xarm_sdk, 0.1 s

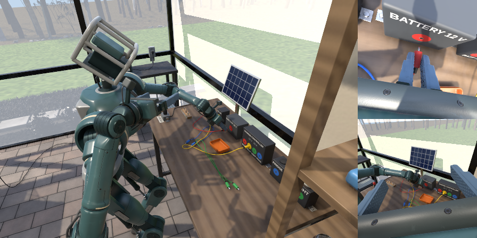R 273 -206 1283, 52 85 -7, 84 -50 18, 110. L 574 219 856, 61 5 -79, 32 -93 19, 13. Base. Camera 355 -821 1575, -4 85 -52, 100 1 -6
right.set_servo_cartesian([273.3, -205.9, 1283.4, 111.2, -78.9, 127.5])
right.set_gripper_position(850)
left.set_servo_cartesian([573.7, 219.3, 856.0, 166.4, -35.5, 27.3])
left.set_gripper_position(98)
base.move(0.0, 0.0, 0.0)

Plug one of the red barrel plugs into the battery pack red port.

left.set_servo_cartesian([579.5, 220.9, 856.8, 166.4, -35.5, 27.3])
left.set_gripper_position(0)
